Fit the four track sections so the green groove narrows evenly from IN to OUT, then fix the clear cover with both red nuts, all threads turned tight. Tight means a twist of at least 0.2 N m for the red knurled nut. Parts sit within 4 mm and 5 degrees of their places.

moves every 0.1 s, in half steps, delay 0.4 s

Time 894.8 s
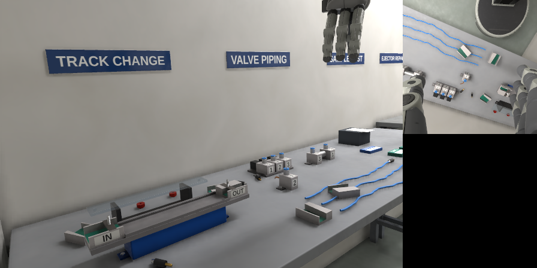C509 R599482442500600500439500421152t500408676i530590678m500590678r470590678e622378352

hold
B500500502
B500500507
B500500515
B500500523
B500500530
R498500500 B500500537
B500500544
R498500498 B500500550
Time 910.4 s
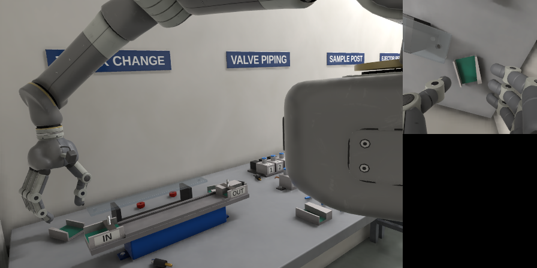C509 R402566417500600500443499418065t500455676i530544678m500543678r470544678e485453384

hold
R500500500502500500500
hold
R500502500
R502514500
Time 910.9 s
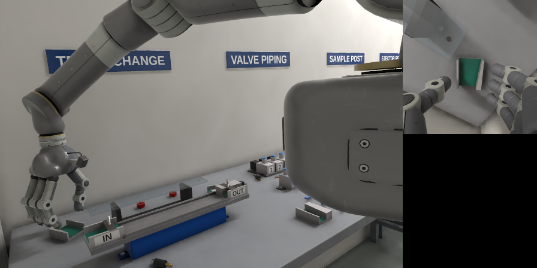C509 R402570418500600500457500410065t500455676i530544678m500543678r470544678e484457385

R502528500t500501500
R500536498t500505499i500497499m500497499r500497499
R498532498t500504500i500496500m500497500r500496500
R500526500t500505500i500495500m500495500r500495500
R500518500t500505500i500495500m500496500r500495500
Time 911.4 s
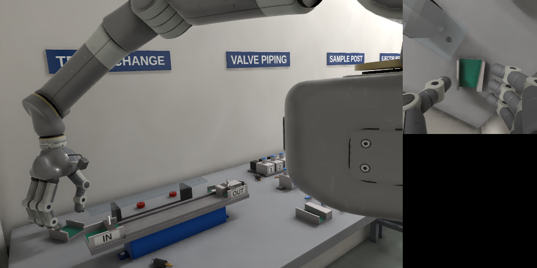C509 R403572418500600500457500410065t500455676i530544678m500543678r470544678e484457384

R500512500t500505500i500495500m500495500r500495500
R500504500t500504500i500495500m500495500r500495500
Rt500509498i500496499m500496499r500496499
Rt500521494i500491498m500491498r500491498
R500496500t500529491i500486497m500487497r500486497
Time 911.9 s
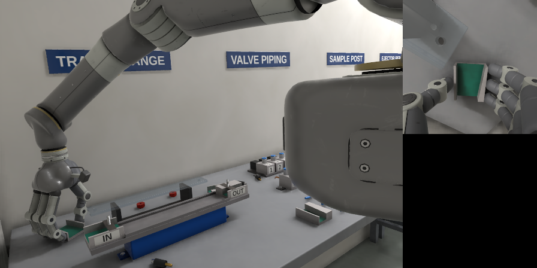C509 R403580418500600500457500410054t500461676i530538678m500538678r470538678e483464384

R500482500t500527491i500487497r500487497
R500460500t500527492i500485497m500485497r500485497
R500430500t500525492m500486497
R500404500t500524493i500486497r500486497e516438505
R504402498500504500500t500523493m500487497r500487497
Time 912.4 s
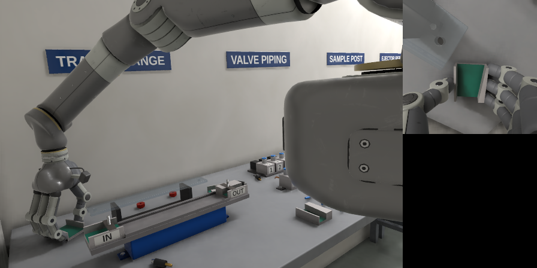C509 R403579418500600500457500410050t500463675i530537678m500537678r470536678e483463384

R512418497498510500500i500487497
R519448491498520498500t500522494
R531476486500534498500
R545494481500550500500
R557498478500564500500m500488498
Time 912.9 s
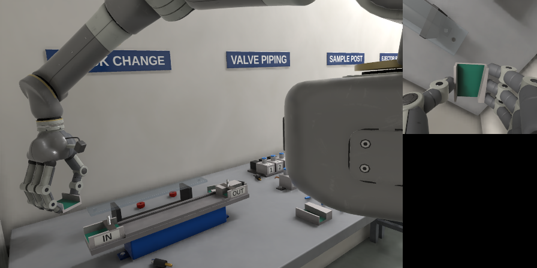C509 R403558417499600501455500411050t500463675i530537678m500537678r470536678e487449385

R566498474498572500500
R568498470498576500500
R570498470498578498500
R570500472498578498500e527448486
R570500472500578500500e527450484
